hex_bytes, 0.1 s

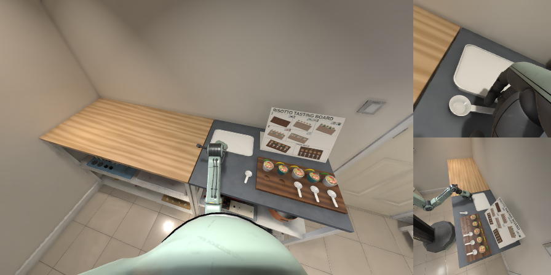R 58 749 544, -13 99 10, 50 -2 86, 29, tips 22 23 129, 22 89 131, 8 53 89, -13 48 80. Base. Camera 787, 0 73 68, 100 0 0

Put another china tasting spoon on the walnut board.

83C82A8228028107E2C03800800800800800800800800800800800800800800800
